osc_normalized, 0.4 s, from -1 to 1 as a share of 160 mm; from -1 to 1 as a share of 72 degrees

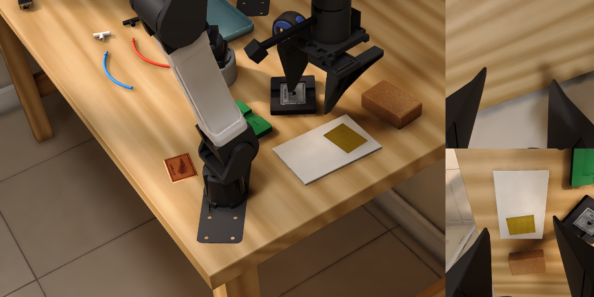R 193 -216 130, -3 -4 -100, -72 69 -1, 75. L 300 242 152, -3 -4 -100, -1 100 -4, 75. Camera 235 -1093 856, -15 72 -68, 99 11 -11

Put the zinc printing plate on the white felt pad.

[-0.105, 0.491, -0.210, -0.024, 0.020, 0.413, -1.00, 0.000, 0.000, 0.000, 0.000, 0.000, 0.000, -1.00]
